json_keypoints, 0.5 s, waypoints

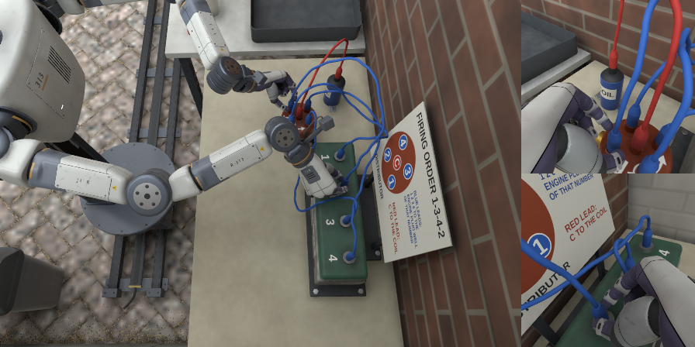R 843 -239 164, 63 14 -77, 21 -98 -1, 4, tips 15 33 125, 17 58 127, 7 45 63, -10 42 56, -22 41 51. L 718 14 148, 51 -35 -79, -57 -82 0, 14, tips 15 -26 124, 15 -67 125, 7 -43 74, -10 -40 66, -21 -39 60. Base. Camera 666 -543 1031, -3 36 -93, 100 0 -3
{"right": {"points": [767.8, -255.8, 256.2, 840.3, -227.2, 164.2, 845.4, -250.2, 164.0], "thumb": [15.2, 32.8, 124.7], "index": [16.9, 58.0, 126.6], "middle": [6.6, 44.8, 62.7], "ring": [-9.9, 42.0, 56.3], "little": [-21.6, 41.4, 51.3]}, "left": {"points": [657.4, 55.6, 242.8, 708.6, -0.4, 148.3, 728.0, 27.6, 148.3], "thumb": [14.7, -26.0, 124.1], "index": [15.1, -67.2, 125.1], "middle": [6.6, -43.0, 74.4], "ring": [-9.5, -40.0, 66.0], "little": [-21.1, -38.9, 59.7]}, "base": [0.0, 0.0, 0.000]}

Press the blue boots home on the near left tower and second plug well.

{"right": {"points": [764.1, -263.4, 237.0, 839.8, -230.0, 149.4, 844.0, -249.5, 148.0], "thumb": [18.6, 63.3, 112.0], "index": [21.7, 25.8, 110.4], "middle": [6.6, 44.8, 62.6], "ring": [-10.4, 41.6, 56.8], "little": [-21.1, 41.0, 51.6]}, "left": {"points": [658.8, 55.3, 241.8, 709.9, -0.8, 147.3, 729.4, 27.4, 147.3], "thumb": [14.8, -25.6, 124.2], "index": [15.0, -66.9, 125.0], "middle": [6.6, -43.1, 74.6], "ring": [-9.6, -39.9, 66.0], "little": [-20.9, -39.3, 59.4]}}
